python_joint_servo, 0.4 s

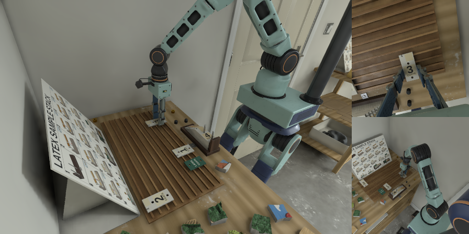R joints 7 40 -22 105 23 39 -41, 478 -198 37, 1 0 -100, -1 -100 0, 41. Torso joints 397. Base. Camera 832 460 533, -47 -69 -55, -85 52 7
arm.servo_j([0.116, 0.703, -0.392, 1.824, 0.403, 0.688, -0.724])
arm.gripper.move(0.041)
torso.move(0.397)
base.move(0.000, 0.000, 0.000)

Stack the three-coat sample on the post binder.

arm.servo_j([0.033, 0.627, -0.462, 1.864, 0.400, 0.740, -0.546])
arm.gripper.move(0.032)
